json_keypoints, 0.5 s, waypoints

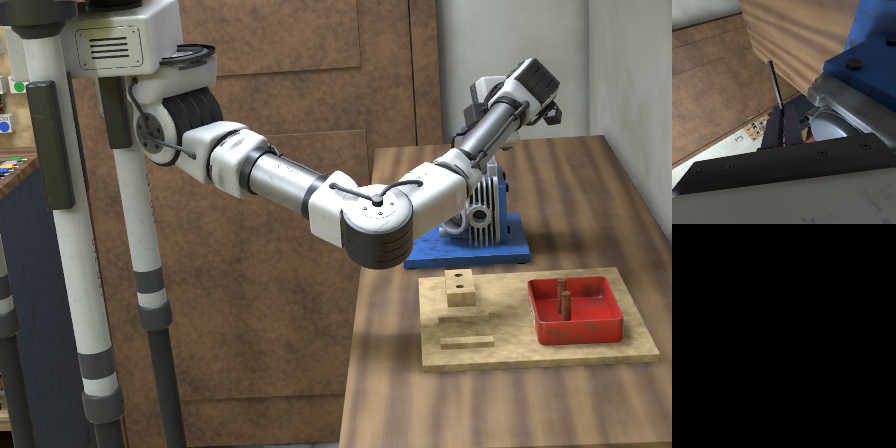R 668 249 178, -40 77 -50, 13 -49 -86, 4. Base. Camera 628 -1573 657, -10 94 -32, 99 8 -8
{"arm": {"points": [716.3, 157.0, 237.4, 666.1, 255.0, 188.2, 669.3, 243.1, 167.3]}, "base": [0.0, 0.0, 0.000]}

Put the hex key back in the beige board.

{"arm": {"points": [707.5, 153.1, 246.5, 661.9, 253.8, 198.1, 667.2, 241.9, 175.4]}, "base": [0.0, 0.0, -0.001]}
